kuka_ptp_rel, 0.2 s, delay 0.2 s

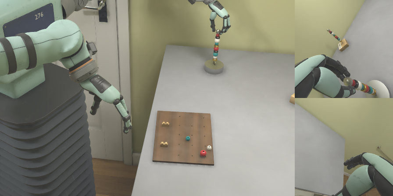R joints 100 67 -80 118 -135 90 -129, 481 -145 309, 0 0 -100, 100 0 0, 81, tips 13 -10 103, 18 89 104, 3 90 105. L joints -6 88 7 75 116 -62 -3, 401 644 182, -2 0 -100, -100 -2 2, 19, tips 13 -23 105, 20 -55 105, 5 -55 105. Torso joints 318. Base. Camera 924 -671 875, -44 67 -60, 84 55 0

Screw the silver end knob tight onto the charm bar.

R: PTP_REL {A1 0.15, A2 -0.08, A3 -0.01, A4 0.17, A5 -0.08, A6 0.21, A7 0.14}
L: PTP_REL {A1 11.96, A2 1.67, A3 -12.06, A4 4.59, A5 -12.18, A6 -13.59, A7 39.01}
L: GRIP(22.3)
